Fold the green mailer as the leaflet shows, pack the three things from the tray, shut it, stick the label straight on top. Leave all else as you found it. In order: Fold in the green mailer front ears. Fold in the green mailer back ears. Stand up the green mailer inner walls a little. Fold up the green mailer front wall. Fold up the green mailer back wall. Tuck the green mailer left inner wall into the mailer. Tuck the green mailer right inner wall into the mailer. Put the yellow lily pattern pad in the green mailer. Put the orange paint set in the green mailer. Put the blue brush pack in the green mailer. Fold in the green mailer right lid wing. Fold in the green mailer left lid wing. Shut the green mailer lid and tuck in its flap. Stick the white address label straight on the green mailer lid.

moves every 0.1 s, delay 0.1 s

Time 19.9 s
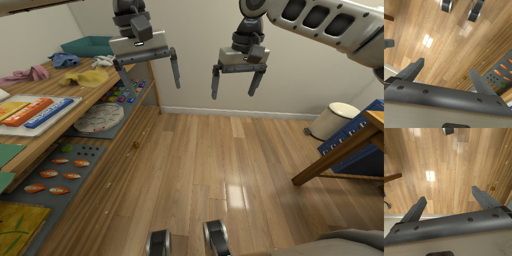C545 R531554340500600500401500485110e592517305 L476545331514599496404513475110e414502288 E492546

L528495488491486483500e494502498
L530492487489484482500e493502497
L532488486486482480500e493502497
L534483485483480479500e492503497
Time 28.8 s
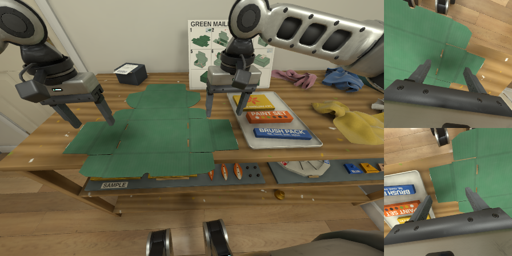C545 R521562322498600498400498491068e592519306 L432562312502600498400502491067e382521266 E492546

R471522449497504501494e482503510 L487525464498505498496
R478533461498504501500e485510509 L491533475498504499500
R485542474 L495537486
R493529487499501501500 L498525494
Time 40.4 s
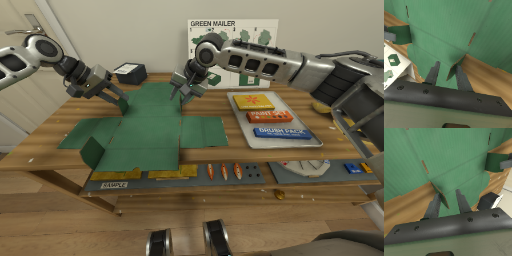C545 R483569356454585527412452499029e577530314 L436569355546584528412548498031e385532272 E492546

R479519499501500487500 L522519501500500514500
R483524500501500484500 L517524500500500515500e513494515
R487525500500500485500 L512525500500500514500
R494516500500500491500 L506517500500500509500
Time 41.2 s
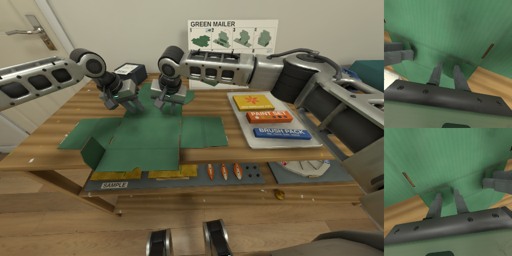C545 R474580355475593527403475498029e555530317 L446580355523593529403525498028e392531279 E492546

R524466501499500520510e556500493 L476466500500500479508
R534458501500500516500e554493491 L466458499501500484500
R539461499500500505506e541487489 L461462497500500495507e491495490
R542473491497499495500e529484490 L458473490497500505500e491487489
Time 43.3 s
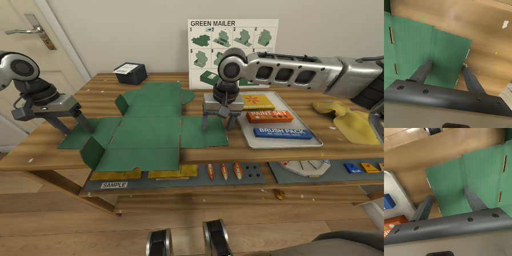C545 R521583331496600500400496498077e591528307 L400583328504600500400504498076e377529259 E492546

R494502500 L506502500
R491502500 L509502500
R490501500 L509502500
R492499500 L507499500
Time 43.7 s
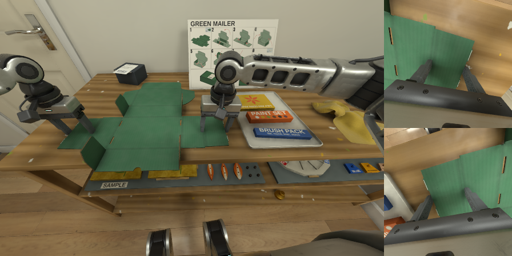C545 R519584331497600500400497498077e590529308 L401584328503600500400503497076e378529259 E492546

R493496500 L507497500
R493492499 L507492501500501498500
R493488499500499504500 L508488501500501496500
R491485499500499507506e503492498 L509485501500501493500
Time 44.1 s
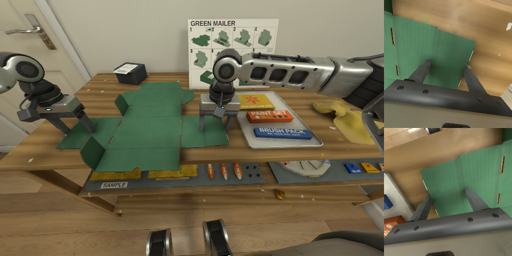C545 R519582331498600500400498499080e589528309 L401582328502600500400502497079e378529259 E492546

R490483500500500509500e505494497 L511483501500501491507
R488482500500500511500e507498496 L512483501501501490500
R487483499500500511500 L513484501501501489500
R485484499500499511500 L515485501500501489500
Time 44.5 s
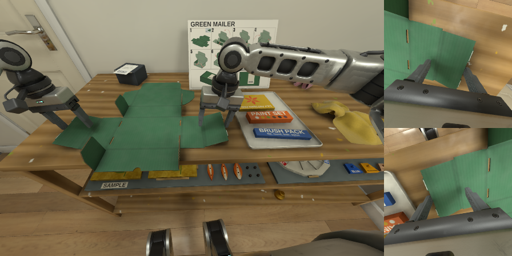C545 R517576331490599500401490499080e591526307 L403576328510599500401510497080e377528259 E492546

R485487499500499510500 L515488501500501490500
R488493500500500508500 L513494501
R493500500500500504500 L507501501
R507508500500500499500 L493508500500501501500
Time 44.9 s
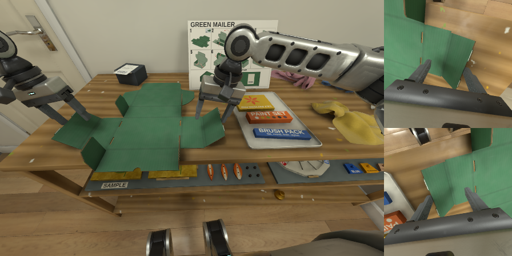C545 R514570331481598500402481498079e592525307 L406570329519598501402519497079e377527259 E492546

R520516500500499495500 L480516500500501505500
R520526500499500500500 L480526500500500500500
R512531500500500507500 L489532500500500494500
R501522500500500506500 L498522500500500494500
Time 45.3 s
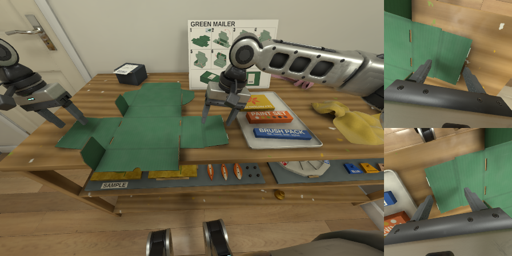C545 R520576331483599500401483498076e596528304 L400576328517598501402517498077e377529258 E492546

R494507500 L505507500
R491500500 L508501500
R492498500 L509498500
R492485500500500502500 L509485500500500498500
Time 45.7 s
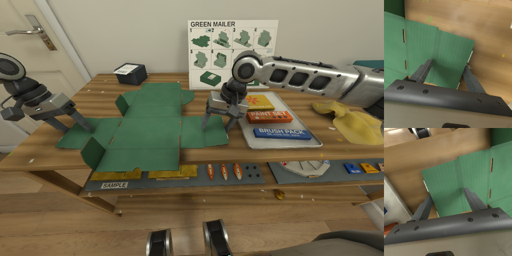C545 R519582331478597500403478498076e598532303 L401582328522597501403522498077e377531257 E492546

R490471500500500505500e499488501 L511471500500501495500e500496501
R486465499500500507500e498486501 L515465500500501493500e502489502
R484466499500500507500 L517466501500500493500e502486503
R481467500500500507500 L520467501500500493500
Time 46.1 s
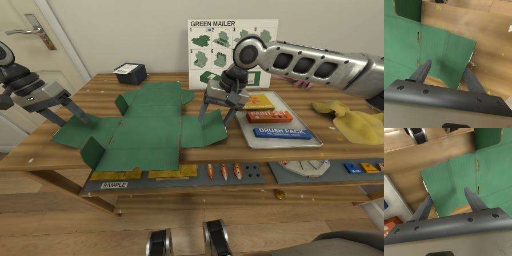C545 R516572331473596499404473499077e597527304 L405572328527596501404527498078e377528257 E492546

R477470500500500507500 L523470501500501493500
R473473500500500505500 L527474501500501495500
R473478499 L527479500
R483488499 L517488500500500499500
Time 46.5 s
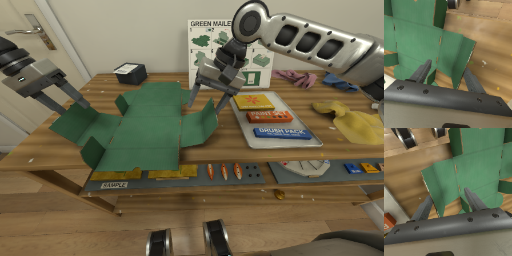C545 R506559330465594499406465498076e591523307 L414559329535594501406535498077e378524260 E492546

R496498500500500501500 L504498500
R513510500 L488510500
R526520501500500500500 L474520500500500501500
R530527501500500497500e522507487 L469527499500500503500
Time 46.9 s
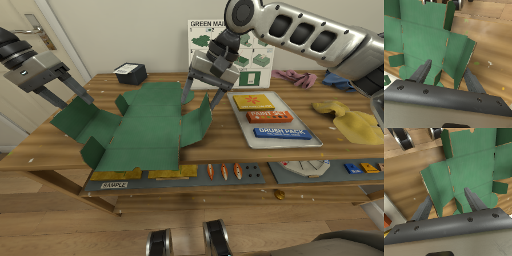C545 R504557330465594499406465498076e590523308 L416557329536593501407536498077e379524261 E492546

R530529501500500494500e517506489 L470529499500500506500
R530528500500500493500 L469528499500500507500
R529521500500500494500 L471521500500500506500
R518491500500500496500 L482491500
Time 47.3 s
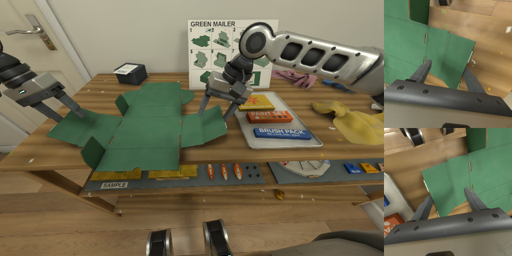C545 R518569331471596499404471498076e599527302 L403569328529596500404529498077e377527257 E492546

R505463499500498498503 L497462500501502502505
R491466491502487496500 L520465500507516504500
R481486482503476493505 L539484500513531506505e501492501
R477496479504471492500 L547494501515538506500
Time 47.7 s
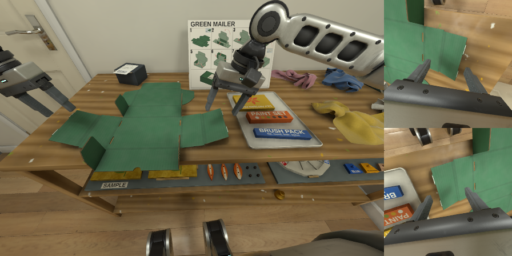C545 R521561329476597499403476490079e598523303 L402560328524597502403524509082e377525258 E492546

R477497478504470492504 L549494501515539506504
R477497479504471492500e470487514 L551495501514539505500
R477497479504471492500e468488513 L554497501513538503504
R478497480504470493500e467493512 L557502501508534500500
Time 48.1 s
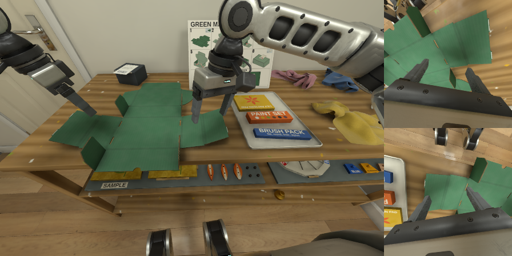C545 R511559320490599497415490448086e586519309 L423558329519597512424506565091e379524261 E492546

R478499482503470495500e470493509 L559506502504531498503
R479501484502470497500e474496507 L560507502502530497500
R481503484501470498503 L559508501501529497500
R482504485500469499500 L556514501500526497500e529505531
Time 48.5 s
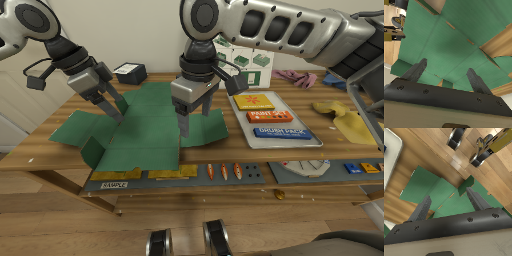C545 R501558311499600500447500415086e573516314 L449559329526596510465500594098e387524273 E492546

R482506486500470500500 L548523501501523497500e527509526
R483510484500472500500 L529539500501514498500e514517513
R485514484500476500500 L510549500500505499503
R491509490500486500500 L500533500
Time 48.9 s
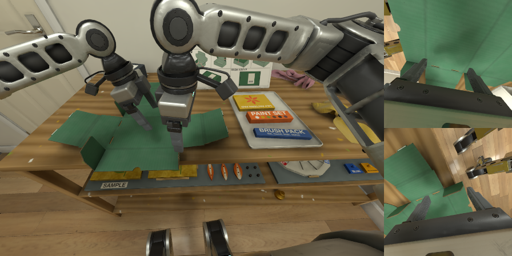C545 R494560306500600500484500401089e563518316 L468567330531595501496500600098e397529284 E492546

L499511500
R500500499
hold
hold
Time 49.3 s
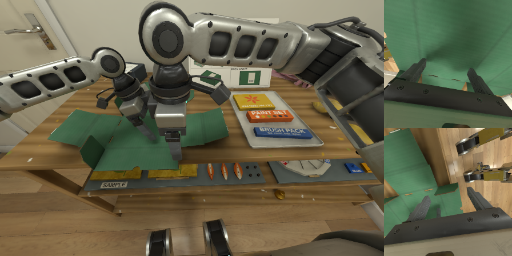C545 R491563302500600500502500400089e561519316 L469578330531595500498500600101e397532283 E492546

hold
R501522502 L500508501
R501540503 L500517502
R500533503 L500521502
R499515503500499501500 L500518500
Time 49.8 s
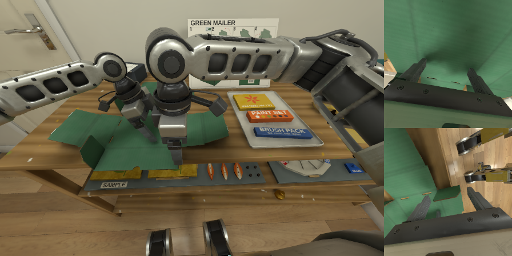C545 R491572303500600500502500400089e561524317 L469582330531595500498500600101e397534283 E492546

R500498512 L500518499
R499487521e501489499
R498481525e499486499
R499481527
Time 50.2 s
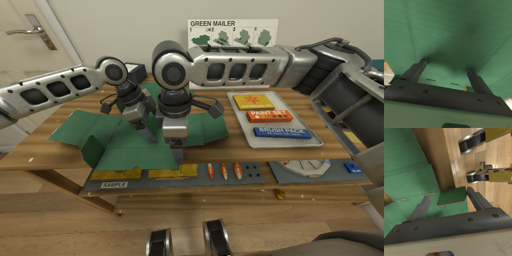C545 R491573307500600500503500400090e562524317 L469583331532595501498500600100e397535284 E492546

R499485531501501500497
R499490534 L500518499
R499497536
R499503537
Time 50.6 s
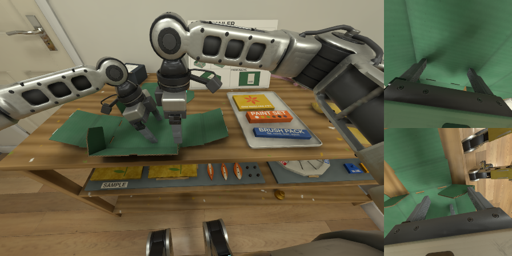C545 R490566316499600498503498400090e562521317 L469583331532595501498500600100e397535284 E492546

R498510535
R499515531502500499500
R499513520
R500510508
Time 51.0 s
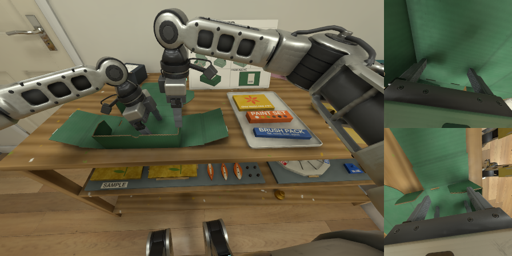C545 R490566332499600498503498400088e559522317 L469583331532595501498500600100e397535284 E492546

hold
hold
L499493501
L498467502500499501500
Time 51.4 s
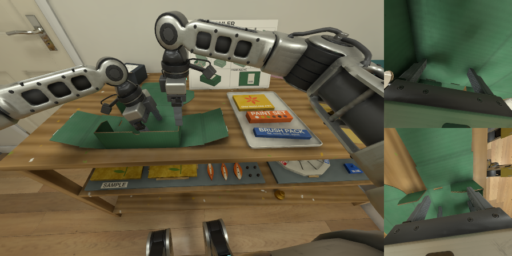C545 R490567333500600498503498400088e559522317 L469583331532595501498500600100e397535284 E492546

L498444504
L497443500500500501497e504470503
L498466489498501504500
L498491476496501507500
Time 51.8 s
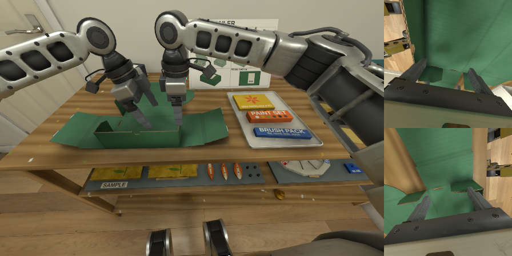C545 R490566333500600498503498400089e559522317 L468564331530595501497500600098e398526284 E492546

L498502469495501509500
L498507471495501508500
L499527484497501505500
L499547498e498519500
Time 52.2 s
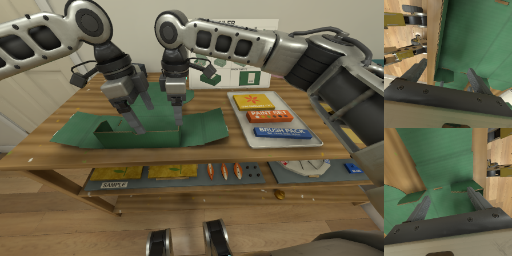C545 R490566333499600498503498400089e559522317 L467562319519598495498506600098e397523284 E492546

L500547510e502520502
L500536516e505514504
L500528512
R500505502 L500522505
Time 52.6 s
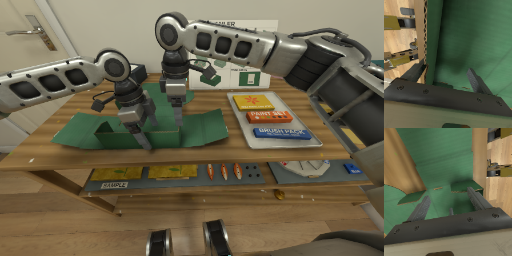C545 R490567333500600498503498400089e559522317 L467580321517598493499507600098e398531284 E492546

R500494502 L500516500
R500484508
R500484531504500500500
R499494554506500500500e485493500
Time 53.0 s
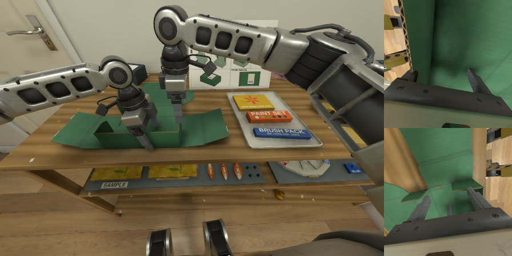C545 R490563334500600500503500400088e558521317 L467583323517598497498503600096e397532285 E492546

R500506561506500500500e482497500
R500513553505500500500e482502500
R500510532
R500505513
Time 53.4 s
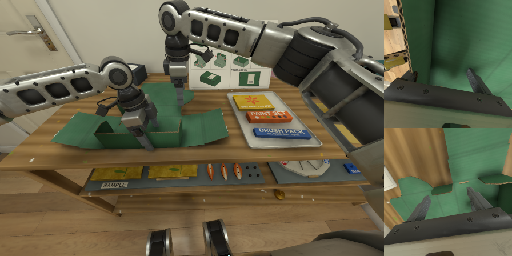C545 R490564357500600507502507400088e551520317 L467583323517598498498502600096e397532284 E492546

hold
R499502501501500500500
hold
hold
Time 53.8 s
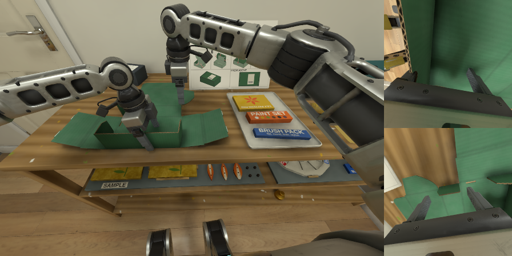C545 R490565359500600509502509400088e550520317 L467584323517598498498502600096e397532284 E492546

hold
hold
R500502503
R499503504
hold
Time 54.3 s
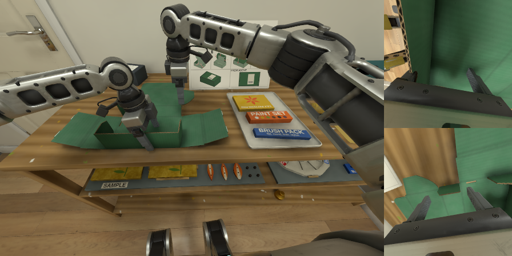C545 R490565360500600509502509400088e550520317 L467584323517598498498502600096e397532284 E492546

hold
hold
R500516502
R500529502
R500533500
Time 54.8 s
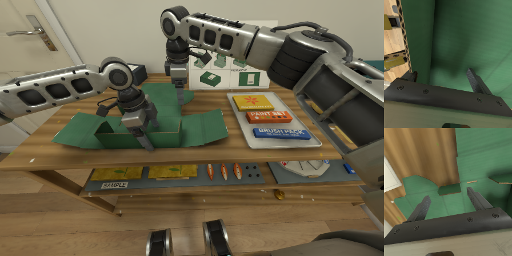C545 R490567360500600509502509400088e550522317 L467584323517598498498502600096e397532284 E492546

R500525497
R500508490498500500500
R500491484497500500500
R500482480496500500500
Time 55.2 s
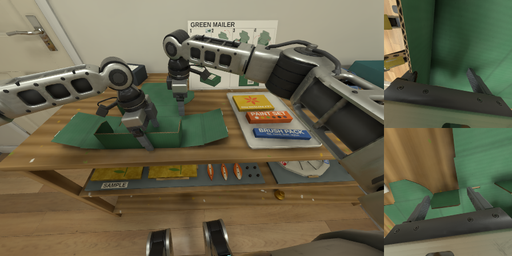C545 R490577358500600508502508400089e552527318 L467584323517598498498502600096e397532284 E492546

R499482476495499500486e507488499
R499485474493499500500
R499489470491499499484
R499495468488499499500
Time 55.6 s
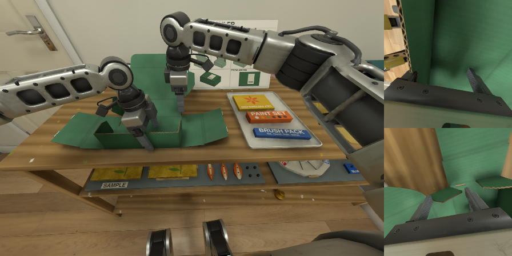C545 R490568351499600506502506400079e555522317 L467583323517598498498502600096e397532284 E492546

R499501467486499499500
R500508469488499500500
R500513473494500500500
R500514485503500500500
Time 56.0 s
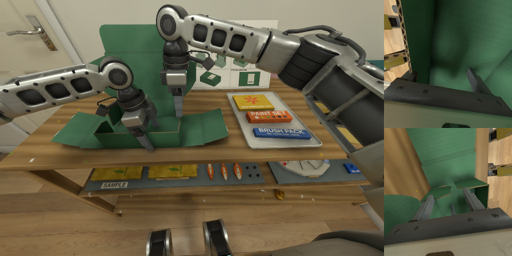C545 R490565336500600491503491400070e557522317 L467583323518598498498502600096e397532284 E492546

R499512496509500500497
R500513497505499499500
R500516498
hold
